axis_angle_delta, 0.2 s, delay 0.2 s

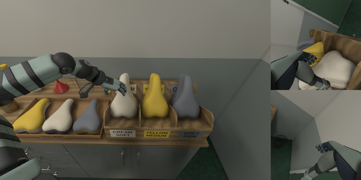R 446 -411 1341, 1 -1 -100, 91 -42 1, 81, tips 13 -10 103, 18 89 104, 3 90 105, -11 90 102. L 501 297 1139, 34 14 -93, -37 93 0, 71, tips 12 3 105, 18 -81 106, 3 -81 105, -11 -82 102. Base. Head 23 41. Camera 131 34 1548, 69 29 -66, 39 -92 0

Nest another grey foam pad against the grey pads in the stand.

right position: 0.0 0.0 0.0
left position: -2.0 9.6 -3.1; rotation: -0.38 0.92 0.05 9.3; gripper: 7.1; thumb: 0.0 0.0 0.0; index: 0.0 0.0 0.0; middle: 0.0 0.0 0.0; ring: 0.0 0.0 0.0
base: 0.0 0.0 0.0
